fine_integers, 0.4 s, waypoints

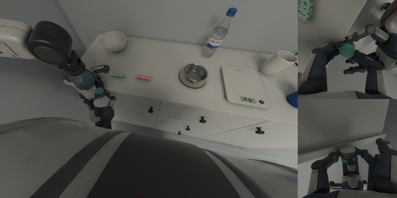R 432 281 -6, 88 47 -8, -48 88 0, 29, tips 0 -23 143, 23 78 145, 0 24 145, -23 83 144. L 433 290 20, 5 3 -100, -89 -45 -6, 30, tips 0 24 144, 23 -18 146, 0 -24 146, -23 -78 145. Camera 245 13 403, 45 9 -89, 20 -98 0
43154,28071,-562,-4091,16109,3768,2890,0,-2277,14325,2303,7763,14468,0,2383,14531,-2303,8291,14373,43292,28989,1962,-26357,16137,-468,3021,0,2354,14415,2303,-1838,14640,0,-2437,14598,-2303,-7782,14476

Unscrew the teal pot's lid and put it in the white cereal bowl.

43895,27958,-1271,-4105,16190,3707,1390,0,1239,12455,2303,7773,14460,0,-2805,11042,-2303,8763,14025,43221,28880,2376,-26374,16208,-439,1536,0,-1267,12500,2303,943,13371,0,911,13061,-2303,-7791,14469
